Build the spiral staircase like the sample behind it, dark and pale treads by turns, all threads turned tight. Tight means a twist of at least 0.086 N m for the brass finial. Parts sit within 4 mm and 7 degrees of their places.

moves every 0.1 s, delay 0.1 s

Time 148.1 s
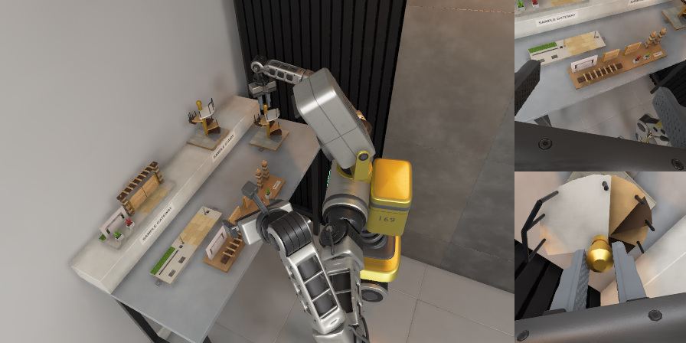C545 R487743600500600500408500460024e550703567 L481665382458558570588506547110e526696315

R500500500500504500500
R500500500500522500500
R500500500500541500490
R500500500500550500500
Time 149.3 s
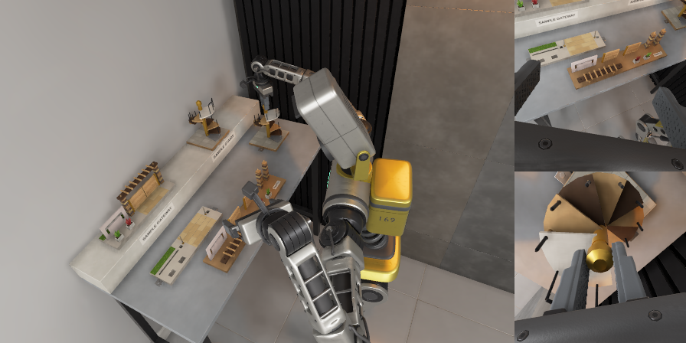C545 R487743600500600500476500597024e550703567 L481665382458558570588506547110e526695315

R499500500500552500500
R499500500500552500500
R499500501500553500500
R499500501500553500500
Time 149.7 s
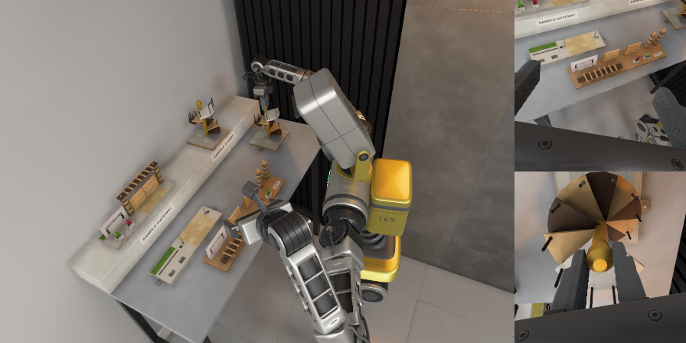C545 R487743600500600500542500591024e550704567 L481665382458558570588506547110e526695315

R500500500500553500500e501498500
R500500500500553500500
R500500500500553500500
R500500500500553500500
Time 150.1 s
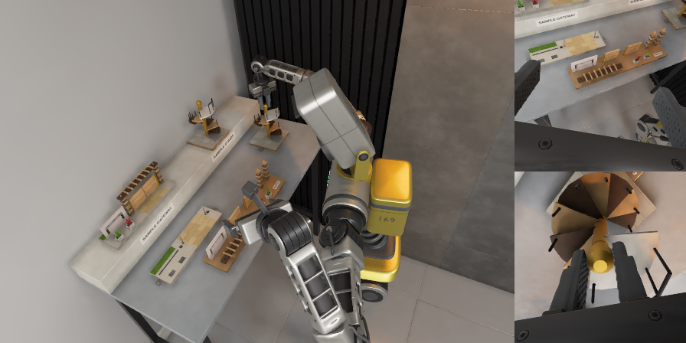C545 R487743600500600500596500528025e550704567 L481665382458558570588506547110e527695315

R500500499500553500500
R500500500500553500500
R500500500500550500500
R500500500500532500500
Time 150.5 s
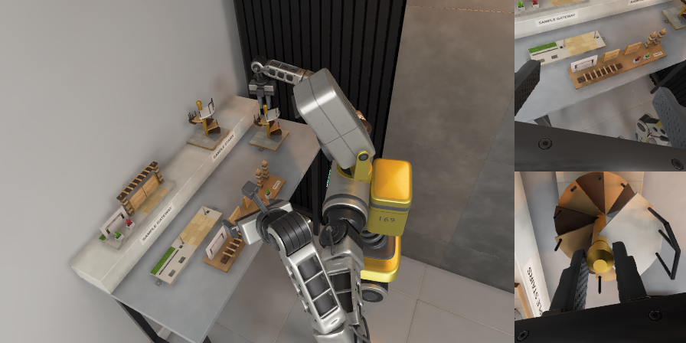C545 R487743600500600500593500462025e550704567 L481665382458558570588506547110e527695315

R500500500500513500500
hold
hold
R500500501500500500526
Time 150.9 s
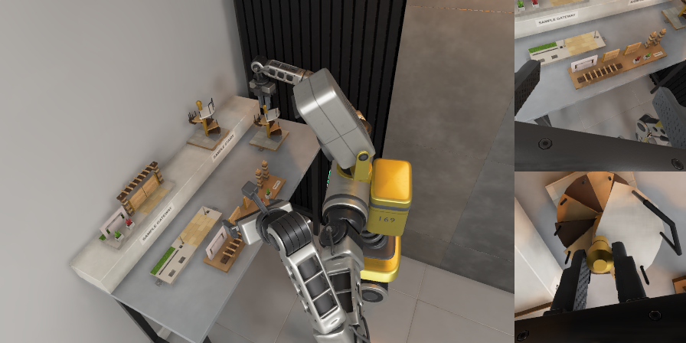C545 R487743600500600500578500438024e550704567 L481665382458558570588506547110e527695315

hold
hold
hold
R500498499500500500511
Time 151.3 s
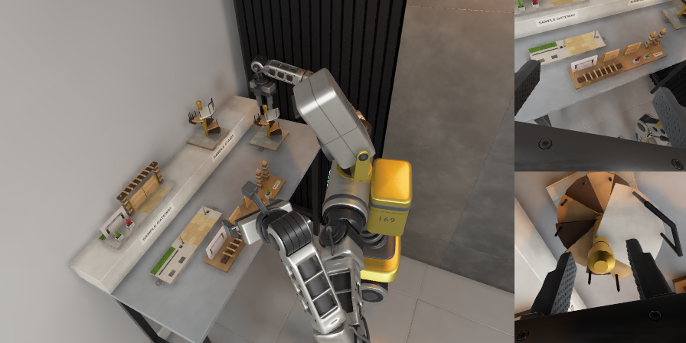C545 R487743600500600500578500438050e549704567 L481665382458558570588506547110e527695315

R500490499502500501500
R500480500504500503500
R501473499506500505500
R503470497509500507500
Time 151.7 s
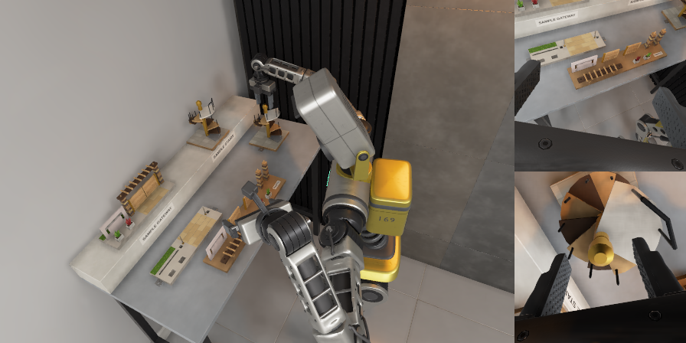C545 R487737600497600504578505438061e552702568 L481665382458558570588506547110e527695315

R507472492511500509500
R511475486511500509500
R517479478509500507500
R522482471507500506500
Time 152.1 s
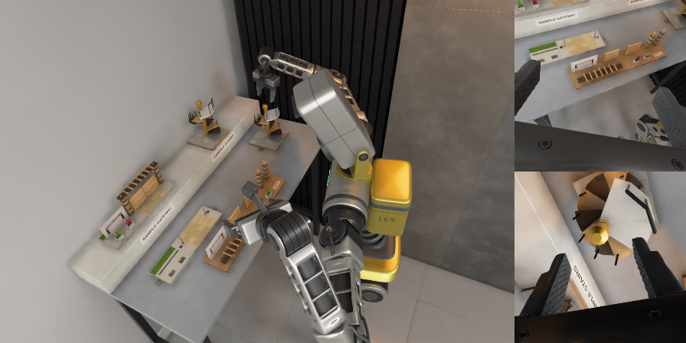C545 R491726595485597520576524440061e564702569 L481665382458558570588506547110e527695315

R526487468505500505500
R524492470504500503500
R515497481
hold
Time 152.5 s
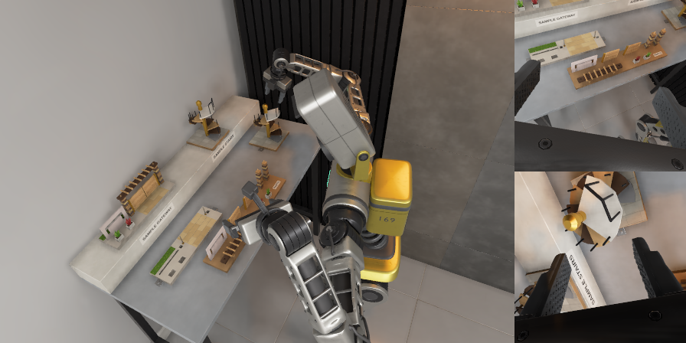C545 R500721584479594528574533442061e574704569 L481665382458558570588506547110e527695315

R500501499
hold
hold
hold
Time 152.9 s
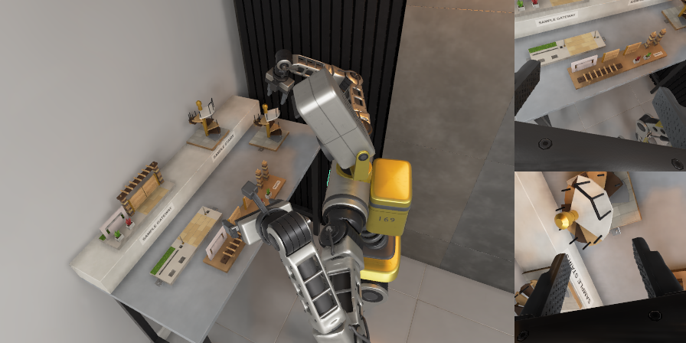C545 R501721582479594528574533442061e575704569 L481665382458558570588506547110e527695315

hold
hold
hold
hold
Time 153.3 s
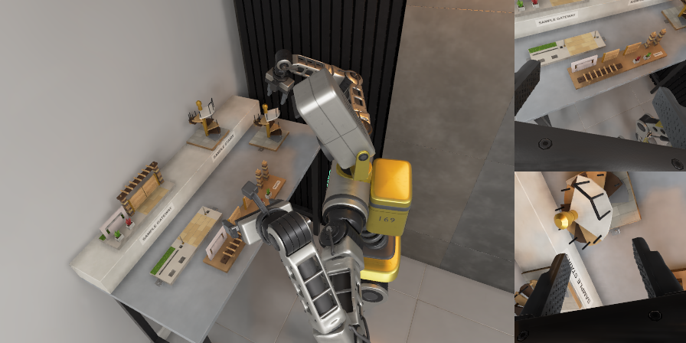C545 R501721582480594527575533442061e575704569 L481665382458558570588506547110e527695315

hold
hold
hold
hold
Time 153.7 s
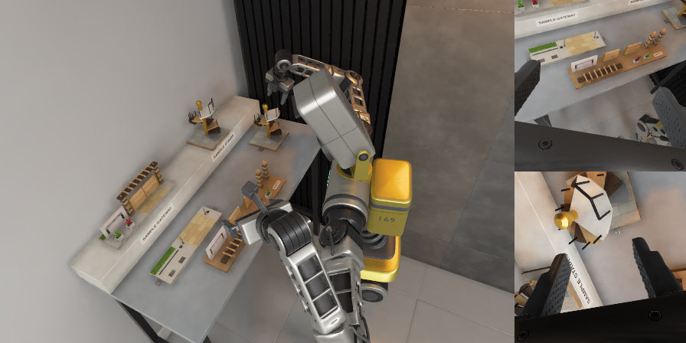C545 R501721582480594527575533442061e575704569 L481665382458558570588506547110e527695315

done
